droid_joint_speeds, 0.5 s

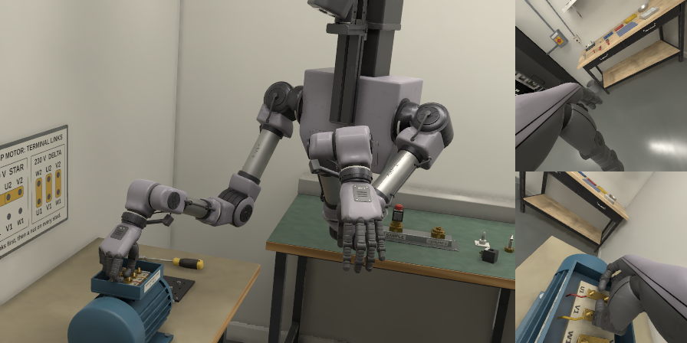R joints 23 7 89 11 -76 -6, 602 -307 194, 0 0 -100, 99 11 0, 6, tips 15 31 109, 22 60 109, 5 44 71, -11 41 63, -27 38 57. L joints 42 -13 102 -36 -110 20, 564 263 422, 0 0 -100, -80 -61 0, 96, tips 15 12 123, 26 -105 124, 5 -106 125, -16 -106 122, -40 -102 103. Torso joints 542. Base. Camera 1650 747 883, -81 -53 -26, -56 83 7

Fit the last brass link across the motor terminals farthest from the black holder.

[0.00, 0.00, 0.02, 0.00, -0.03, 0.01, 0.93, 0.000, -0.003, 0.000, 0.001, 0.003, 0.000, 0.000, 0.000, 0.000, 0.000, 0.000, 0.000, 0.001, 0.001, 0.002, 0.00, 0.00, 0.00, 0.00, 0.00, 0.00, 0.00, 0.000, 0.000, 0.000, 0.000, 0.000, 0.000, 0.000, 0.000, 0.000, 0.000, 0.000, 0.000, 0.000, 0.000, 0.000, 0.000, 0.000, 0.000, 0.000]
